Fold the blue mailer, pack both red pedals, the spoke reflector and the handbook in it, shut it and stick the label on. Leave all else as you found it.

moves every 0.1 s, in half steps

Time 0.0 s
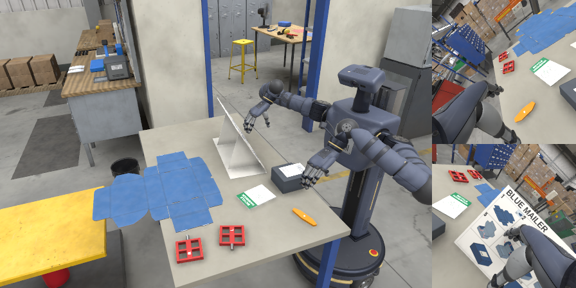C531 R550678582500600500409500458096t515488623i521606624m504606625r487607622l472604602e573664666 L591680477501600500591500542096t515512623i521394624m504394625r487393622l472396602e666661434

hold
R500498500 L500498500
R500490500e500492500 L500490500e500490500
R500480500e500480500 L500480500e500480500
R502472499e500472500 L500472500e500472500
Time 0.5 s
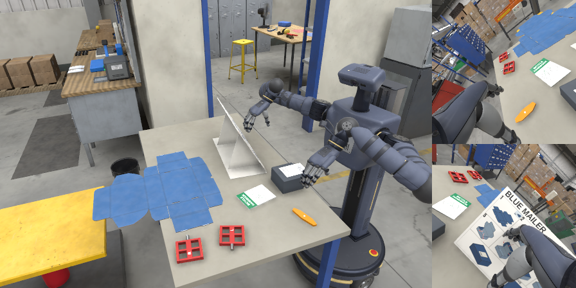C531 R550676582500600500409500458096t515488623i521606624m504606625r487607622l472604602e573662666 L591677477501600500591500542096t515512623i521394624m504394625r487393622l472396602e666659434

R502466499e500466500 L501466502e500468500
R500458500e499462498 L500458500e498462501
R500452500e498460497 L500452500e498458501
R501460502e499464498 L500460500e500462500
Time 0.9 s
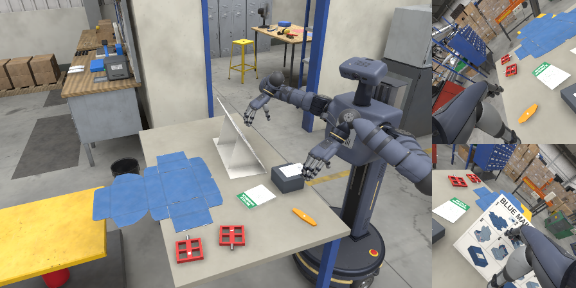C531 R550667582500600500409500458096t515488623i521606624m504606625r487607622l472604602e573654665 L591669477501600500591500542096t515512623i521394624m504394625r487393622l472396602e666651434

R501464502e500464500 L500466500e500466500
R500464500e500464500 L500464500e500464500
R500464500e500464500 L500462500e500464500
R500464500e500464500 L501464502e500466500
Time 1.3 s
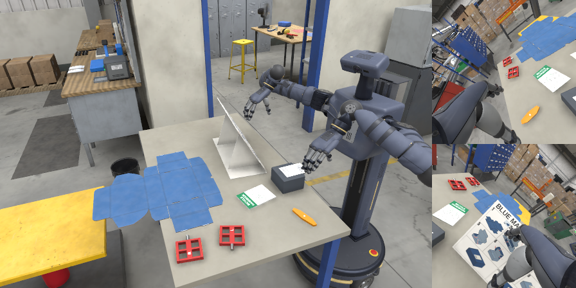C531 R550659582500600500409500458096t515488623i521606624m504606625r487607622l472604602e573646665 L591661477501600500591500542096t515512623i521394624m504394625r487393622l472396602e666643434

R500468500e500466500 L501468502e500468500
R500468500e500466500 L500468500e500466500
R500464500e500464500 L500464500e502464499
R500462500e500464500 L502462499e500464500
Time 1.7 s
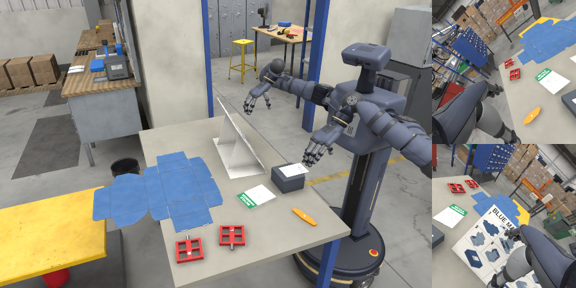C531 R550652582500600500409500458096t515488623i521606624m504606625r487607622l472604602e573639665 L591653477501600500591500542096t515512623i521394624m504394625r487393622l472396602e666636434

R500466500e500466500 L502466499e502466499
R500466500e500464500 L500466500e500464500
R500464500e500462500 L500464500e500462500
R500458500e500458500 L500458500e500460500
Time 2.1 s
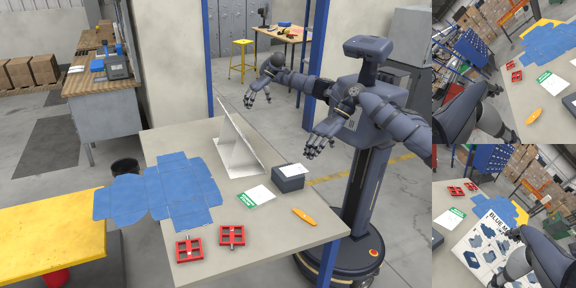C531 R550644582500600500409500458096t515488623i521606624m504606625r487607622l472604602e573631665 L591645477501600500591500542096t515512623i521394624m504394625r487393622l472396602e666628434

R500458500e500460500 L500458500e500460500
R500460500e500462500 L500460500e500462500
R500466500e500466500 L500466500e500464500
R500466500e500466500 L500466500e500464500
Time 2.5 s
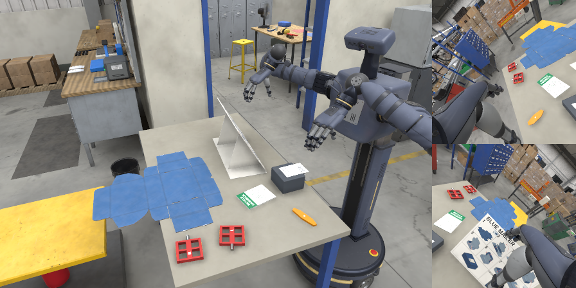C531 R550636582500600500409500458096t515488623i521606624m504606625r487607622l472604602e573623665 L591637477501600500591500542096t515512623i521394624m504394625r487393622l472396602e666620434

R501466502e501464502 L500466500e500464500
R501462502e501460502 L500462500e500462500
R500460500e500460500 L501460502e500460500
R500460500e499460498 L501460502e500460500
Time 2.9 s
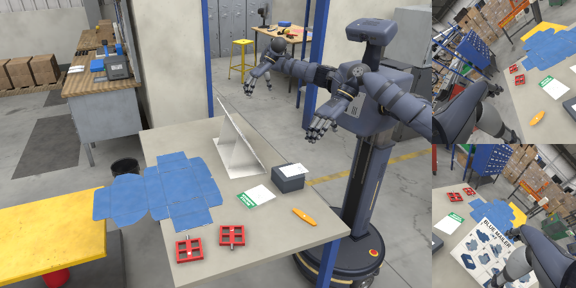C531 R550628582500600500409500458096t515488623i521606624m504606625r487607622l472604602e573615665 L591629477501600500591500542096t515512623i521394624m504394625r487393622l472396602e666611434

R500456500e499458498 L500458500e500458500
R502456499e500456500 L500458500e500458500
R502458499e500458500 L500458500e500460500
R500462500e500462500 L500462500e500462500
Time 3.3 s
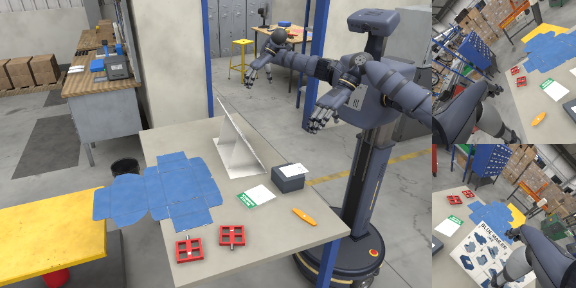C531 R550618582500600500409500458096t515488623i521606624m504606625r487607622l472604602e573606665 L591620477501600500591500542096t515512623i521394624m504394625r487393622l472396602e666603434

R500464500e500464500 L500462500e500462500
R500468500e501464502 L500468500e502464499
R500474500e503466505 L502474499e503468498
R500484500e502478503 L502484499e503478498
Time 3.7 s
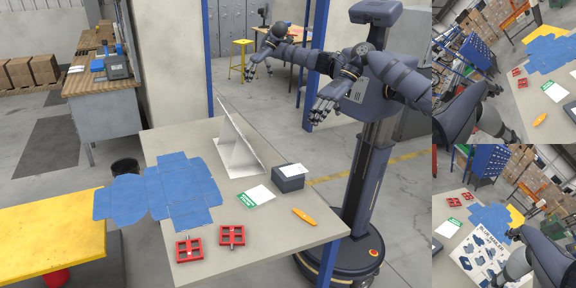C531 R550612582500600500409500458096t515488623i521606624m504606625r487607622l472604602e573598666 L591613477501600500591500542096t515512623i521394624m504394625r487393622l472396602e666595434

R500492500 L500492500
R500498500
R500498500
L500498500
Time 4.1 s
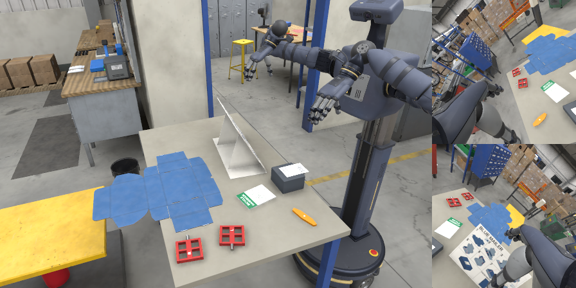C531 R550611582500600500409500458096t515488623i521606624m504606625r487607622l472604602e573597666 L591612477501600500591500542096t515512623i521394624m504394625r487393622l472396602e666594434

hold
hold
B500500496
B501500490
